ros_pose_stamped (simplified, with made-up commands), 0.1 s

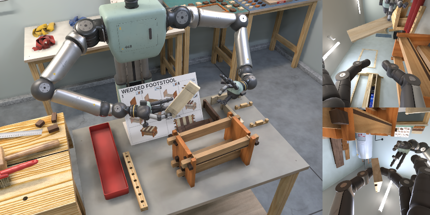R 471 35 1093, 44 90 2, -89 44 -13, 9, tips 0 -14 144, 23 77 145, 0 13 146, -23 84 143. L 479 292 1118, 36 -92 12, 7 -10 -99, 23, tips 0 21 145, 23 -102 129, 0 -20 147, -23 -103 129. Base. Camera 1431 -300 1995, -73 23 -65, 32 95 -3
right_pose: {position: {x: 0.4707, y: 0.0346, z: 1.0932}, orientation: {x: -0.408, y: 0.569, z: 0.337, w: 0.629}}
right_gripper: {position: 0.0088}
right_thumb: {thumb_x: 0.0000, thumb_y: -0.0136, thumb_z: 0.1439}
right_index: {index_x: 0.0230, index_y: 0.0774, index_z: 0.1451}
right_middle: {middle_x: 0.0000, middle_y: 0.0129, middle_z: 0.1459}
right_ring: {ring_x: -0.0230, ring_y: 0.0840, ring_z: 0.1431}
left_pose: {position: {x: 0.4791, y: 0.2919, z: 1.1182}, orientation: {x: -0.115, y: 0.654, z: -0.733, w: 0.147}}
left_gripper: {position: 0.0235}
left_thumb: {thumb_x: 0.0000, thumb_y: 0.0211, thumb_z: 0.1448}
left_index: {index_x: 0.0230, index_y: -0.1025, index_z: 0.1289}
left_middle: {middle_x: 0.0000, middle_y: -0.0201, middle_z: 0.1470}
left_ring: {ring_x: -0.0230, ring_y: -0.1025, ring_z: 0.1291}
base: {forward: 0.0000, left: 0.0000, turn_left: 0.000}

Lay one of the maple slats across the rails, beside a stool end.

right_pose: {position: {x: 0.4685, y: 0.0428, z: 1.0873}, orientation: {x: -0.315, y: 0.612, z: 0.442, w: 0.576}}
right_gripper: {position: 0.0000}
right_thumb: {thumb_x: 0.0000, thumb_y: 0.0148, thumb_z: 0.1272}
right_index: {index_x: 0.0230, index_y: 0.0780, index_z: 0.1448}
right_middle: {middle_x: 0.0000, middle_y: -0.0293, middle_z: 0.1163}
right_ring: {ring_x: -0.0230, ring_y: 0.0890, ring_z: 0.1400}
left_pose: {position: {x: 0.4790, y: 0.2919, z: 1.1185}, orientation: {x: -0.115, y: 0.654, z: -0.733, w: 0.147}}
left_gripper: {position: 0.0234}
left_thumb: {thumb_x: 0.0000, thumb_y: 0.0208, thumb_z: 0.1447}
left_middle: {middle_x: 0.0000, middle_y: -0.0200, middle_z: 0.1471}
left_ring: {ring_x: -0.0230, ring_y: -0.1030, ring_z: 0.1295}
